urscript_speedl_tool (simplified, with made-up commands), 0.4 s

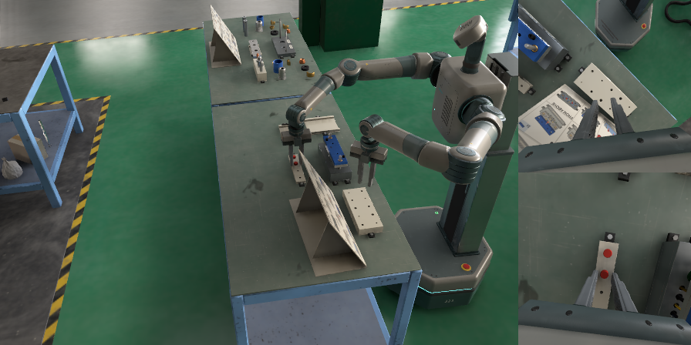R 104 1329 1701, 0 100 0, 99 0 13, 32. L 355 1199 1393, 0 100 0, 87 0 -50, 30. Base. Camera 1360, -3 63 78, 100 5 0

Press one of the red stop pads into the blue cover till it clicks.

right: speedl(in_tool([0.000, 0.000, -0.010, 0.00, 0.01, 0.00]), a=5)
right: rq_move(255)
left: speedl(in_tool([0.000, 0.000, 0.000, 0.00, 0.00, 0.00]), a=5)
left: rq_move(196)
set_base([0.000, 0.000, 0.000])
